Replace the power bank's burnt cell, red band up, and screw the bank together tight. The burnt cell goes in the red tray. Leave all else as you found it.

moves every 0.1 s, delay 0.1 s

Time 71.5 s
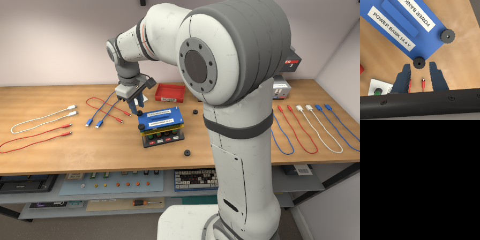C549 R460614363500600500456500410033e513523293

R500514500
R500517500
R501514500
R501508500
R500503500500500500481
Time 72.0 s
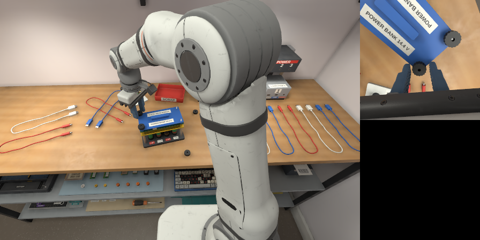C549 R460620363500600500456500410033e512524295

hold
hold
hold
R500500499500496500500
R500500499500475500500
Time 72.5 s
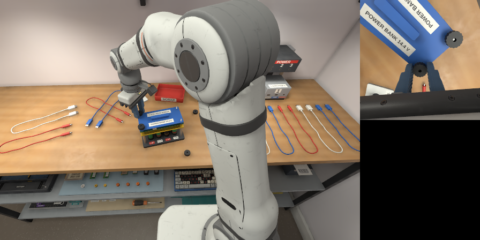C549 R460621363500600500456500410024e512525295

R500500499500452500500
R500500499501440500500
R500500499501438500500
R500500499501438499500
R500500499501438499500
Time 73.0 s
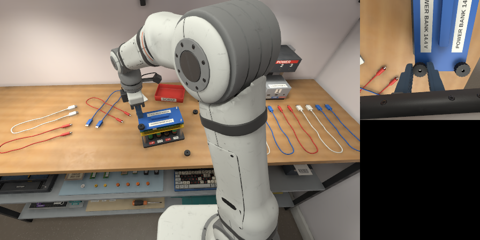C549 R460621363500600500543500410024e512524295

R500500499500438500500
R500500499500439500500
R500500499500439500500
R500500499500439500500
R500500499500438499500
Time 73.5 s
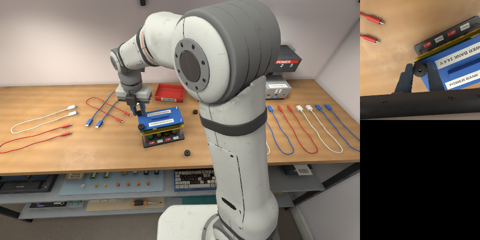C549 R460621363500600500600500500024e512524295

R500500499501438499500
R500500499501439500500
R500500499500439499500
R500500499500438499500
R500500499501438499500
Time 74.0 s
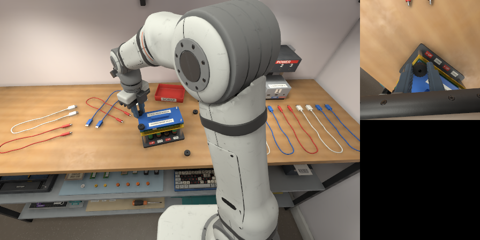C549 R460621363500600500533500594024e512525295

R500500499501439499500
R500500499501439500500
R500500499501438500500
R500500499501438500500
R500500499501439499500
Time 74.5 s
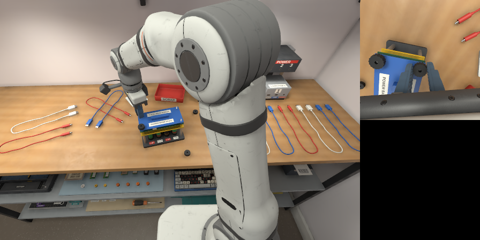C549 R460621363500600500438500578024e512524295

R500500499501439499500
R500500499500439500500
R500500499500443500510
R500500499500465500509
R500500499500492500500
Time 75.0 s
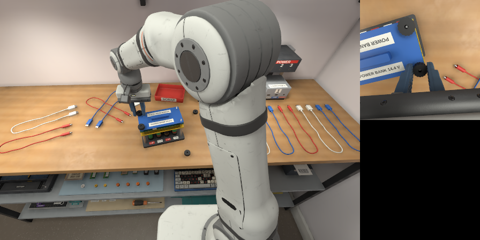C549 R460621363500600500402500482032e512524295

R500499500500524500500
R500499500500548500500
R500500500500559500500
R500500500500561501500
R500500500500561501500
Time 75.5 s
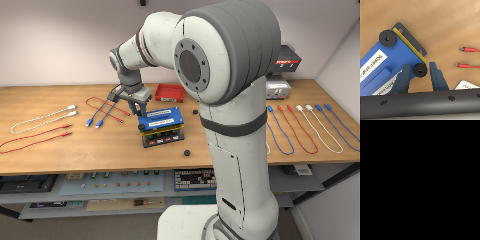C549 R460621363500600500412500547033e512524295

R500499500499561500500
R500500500499560500500
R500500500500560500500
R500500500500561500500
R500500500500561501500
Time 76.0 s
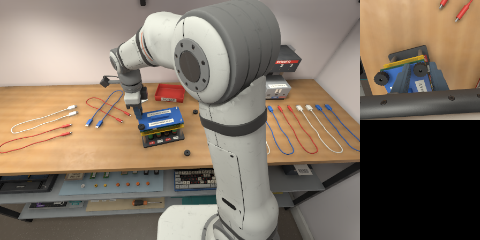C549 R460621363500600500503500600033e512524295

R500500500500561501500
R500499500500561500500
R500499500499561500500
R500500500500561501500
R501500500500561501500
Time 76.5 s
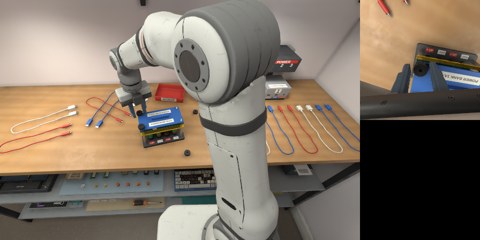C549 R460621363500600500595500531033e512524295

R500500499500560500500
R500500500499560500500
R500500500500561501500
R500500500500561501500
R500500500500561500500
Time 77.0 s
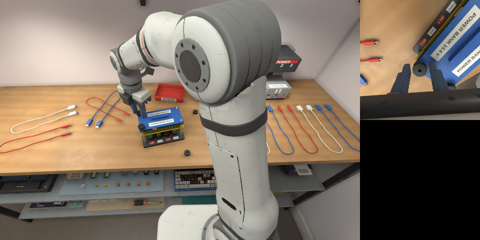C549 R460621363500600500571500429033e512524295

R500500500500561500500
R500500500500561501500
R500499500500561501500
R500499500500557500486
R500500500500537500500
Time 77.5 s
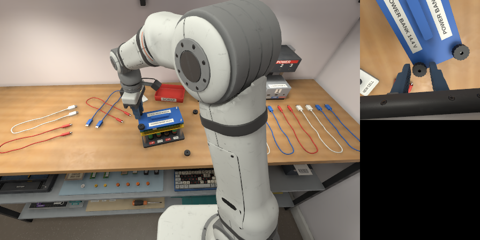C549 R460621363500600500479500402033e512524295

R500500500500516500500
R500500499
hold
R500500499500500500495
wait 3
R500500499500475500500
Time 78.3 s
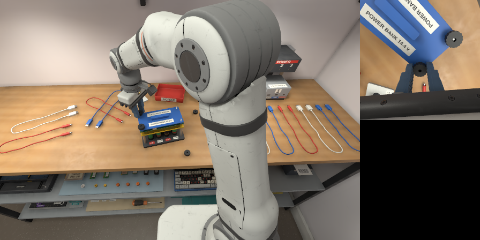C549 R460621363500600500456501410023e512524295

R500500500500450500500
R500500500500439500500
R500500500500438499500
R500500500500439499500
R500500500500439499500
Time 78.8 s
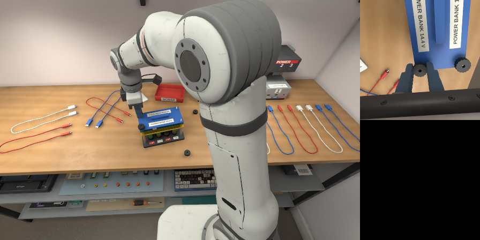C549 R460621363500600500533500406023e512524295

R500500500500438500500
R500500500500438500500
R500500500500439500500
R500500500501439500500
R500500500501438499500
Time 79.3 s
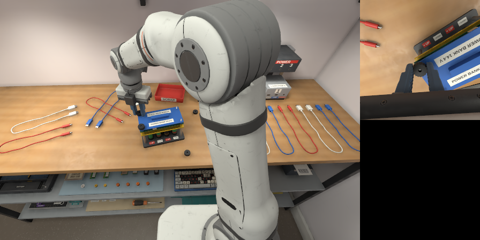C549 R460620363500600500600500500023e512524295

R500500500501438499500
R500500500500439499500
R500500500500439499500
R500500500500438499500
R500500500501438499500
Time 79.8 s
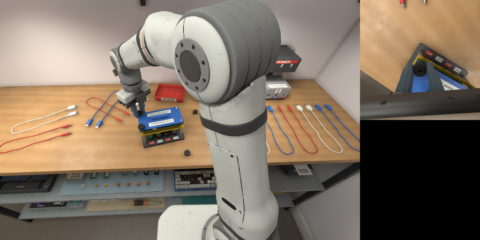C549 R460620363500600500544500590023e512525295

R500500500501439500500
R500500500501439500500
R500500500501438499500
R500500500501438499500
R500500500501439500500
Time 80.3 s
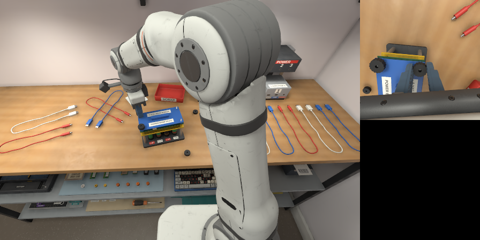C549 R460620363500600500438500578023e512525295

R500500500500439500500
R500500500500439500500
R500500500500443500510
R500500500501465500500
R500500500501492500500
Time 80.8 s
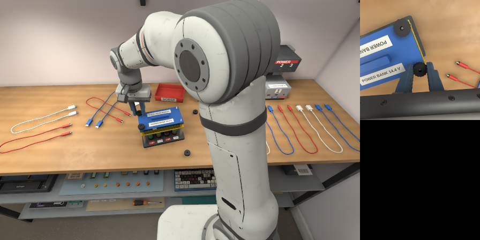C549 R460620363500600500400500492023e512525295

R500500499500524500500
R500500500499548500500
R500500500500559500500
R500500500500560500500
R500499499500561501500
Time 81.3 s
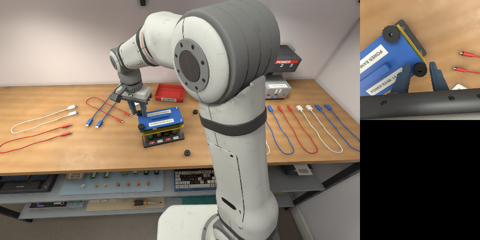C549 R460621363500600500407500537033e512524295

R500499500500561501500
R500500500500561500500
R500500500499561500500
R500500500499561500500
R500500500500561500500
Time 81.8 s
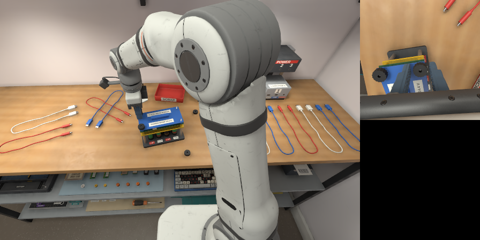C549 R460620363500600500492500600033e512524295

R500500500500560500500
R500500500500560501500
R500499500500561501500
R500500500500561500500
R500500500500561500500
